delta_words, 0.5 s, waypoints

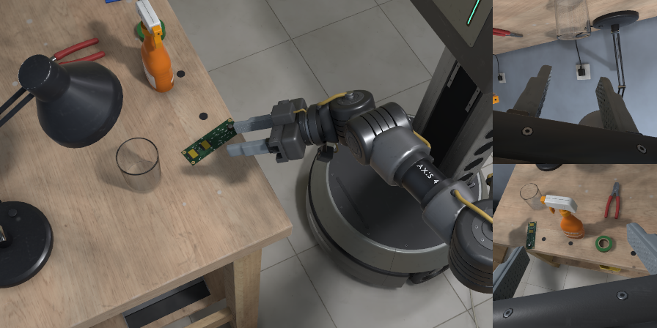R -79 767 991, -52 64 -57, -74 0 68, 110. L -14 978 566, -92 39 5, -18 -31 -93, 51. Camera 1154, 0 88 47, 100 0 0

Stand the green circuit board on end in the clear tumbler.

R right 0 L left 21 down 85 away 97 tipaway 16 ccw 28 tipleft 1
